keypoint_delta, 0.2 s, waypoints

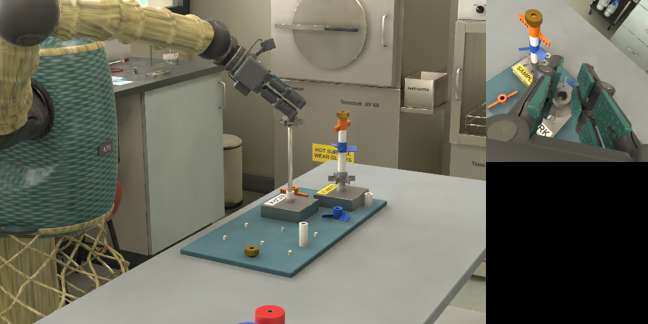R 105 358 1768, 77 64 1, 2 -1 -100, 21. Camera 627, 0 27 96, 100 1 0

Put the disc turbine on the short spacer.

R500506501501500478500501520
